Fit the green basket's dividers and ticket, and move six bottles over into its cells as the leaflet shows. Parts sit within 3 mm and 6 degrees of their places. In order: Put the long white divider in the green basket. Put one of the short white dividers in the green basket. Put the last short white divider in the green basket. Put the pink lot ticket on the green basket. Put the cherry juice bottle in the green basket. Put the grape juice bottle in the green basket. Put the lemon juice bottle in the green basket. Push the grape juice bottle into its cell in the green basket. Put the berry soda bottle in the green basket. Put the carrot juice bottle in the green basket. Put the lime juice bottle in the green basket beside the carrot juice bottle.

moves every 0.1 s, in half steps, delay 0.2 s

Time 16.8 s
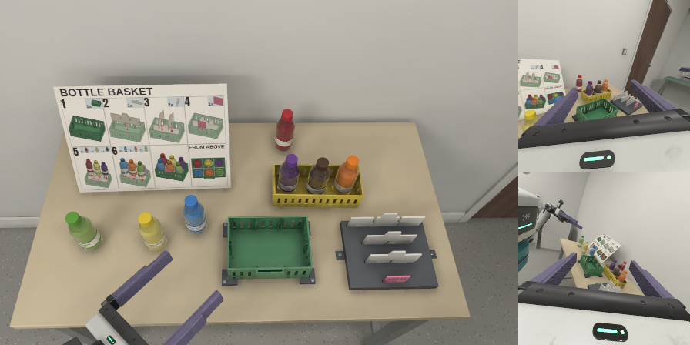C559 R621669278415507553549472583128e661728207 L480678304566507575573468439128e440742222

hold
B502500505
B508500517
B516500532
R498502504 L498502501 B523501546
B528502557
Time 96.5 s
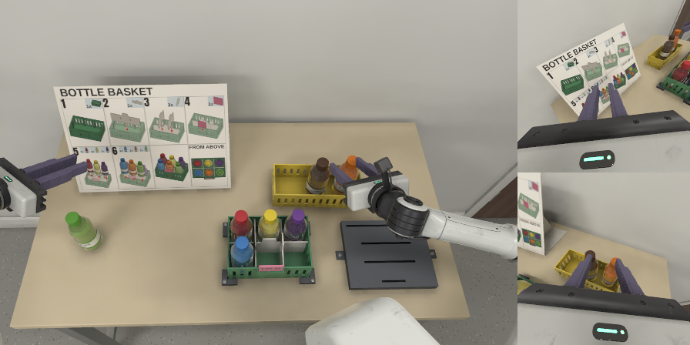C559 R564709383480558579597500525056e649678309 L411693371550552570581501442022e409677258

R516500508
R505500504
hold
hold
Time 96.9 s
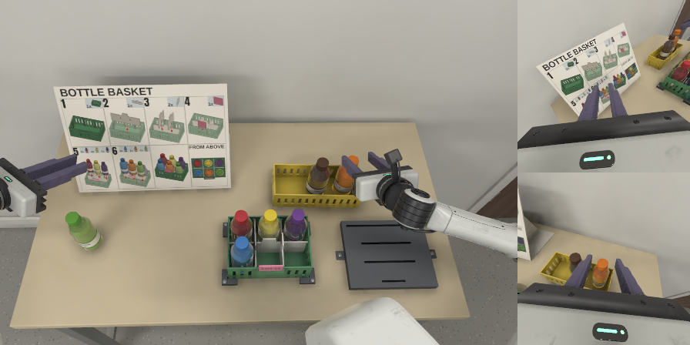C559 R570709387485558580598500519056e651678308 L411693371550552570581501442022e409678258

hold
R499510506
R497522512
R496530518
R497532520
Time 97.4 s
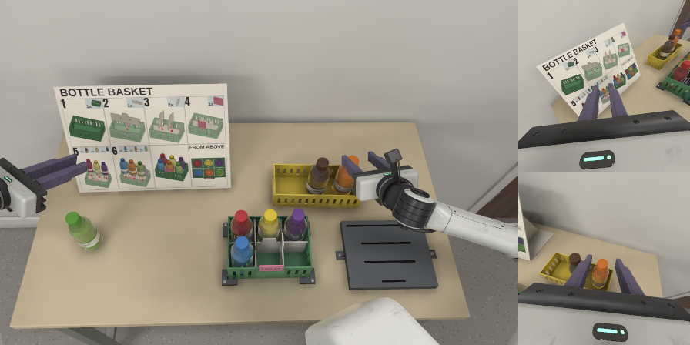C559 R570710388485558580598500519056e650678308 L411693371550552570581501442022e409678258

R496530515
R498520511
R499510506
hold
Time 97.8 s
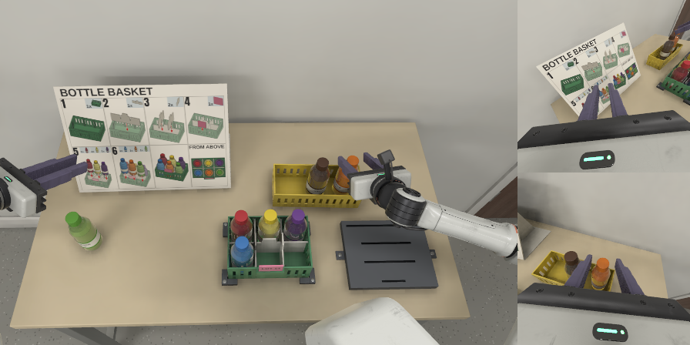C559 R569717391485558580598500519056e649681309 L411694371550552570581501442022e409678258

hold
R500500500500502500460
R500500500500502500460
R500500500500500500460
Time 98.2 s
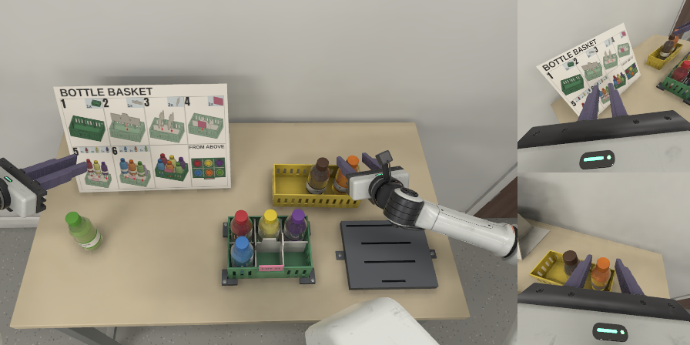C559 R569718392485558580598500518056e648682309 L411693371550552570581501442022e409678258

hold
hold
R500500500500500500462
hold
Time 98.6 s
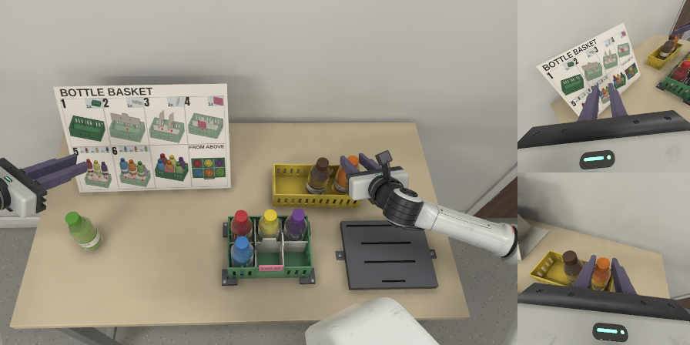C559 R569718392485558580598500518030e648682309 L411693371550552570581501442022e409678258

hold
R500498500
R500486500
R500468500
R498438501e497470502 Le500498500
R497418500502498499500e500462500
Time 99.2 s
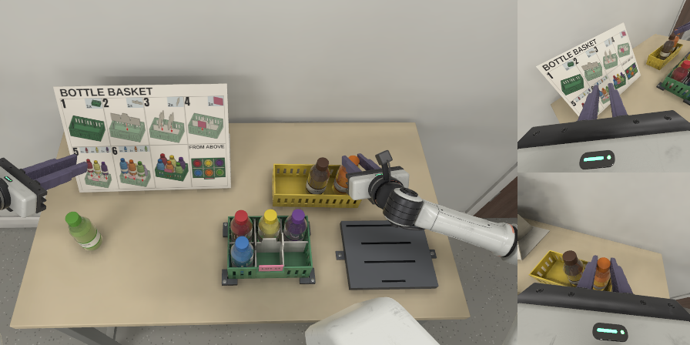C559 R569717392485559580598500518029e648682309 L411694371550552570581501442022e409678258

R494404495502490499500e502462496
R488400487500484500500e508464491
R479402473501478502500e510464487
R469412459503474500500e506464488
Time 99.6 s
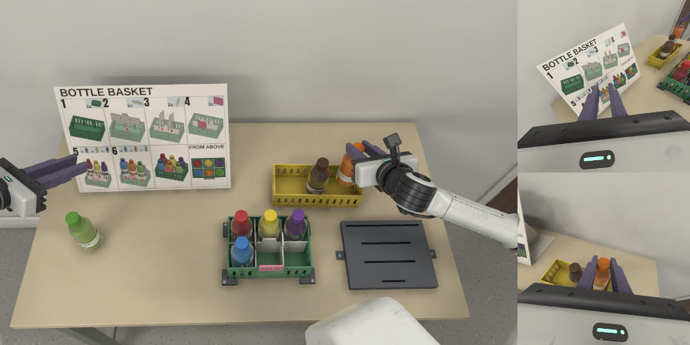C559 R568698391481559579597500523029e648672309 L411694371550552570581501442022e409677258

R454434439503474500500
R443456425503474500500
R438476419500476500500
R434482417500478500500
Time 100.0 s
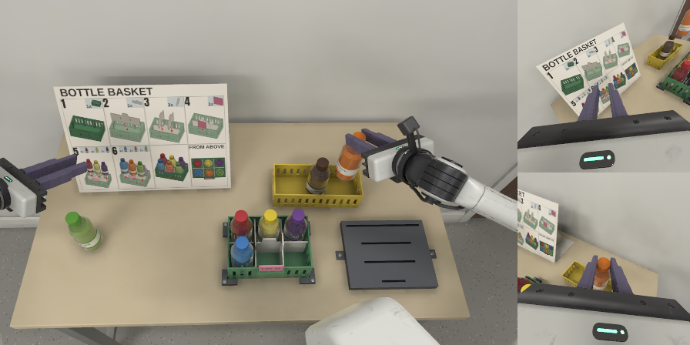C559 R561682382468558575592500539029e649667307 L411694371550552570581501442022e409678258

R428486419500478500500
R425486421500478500500
R425484424500480500500
R422484426500480500500e462472519
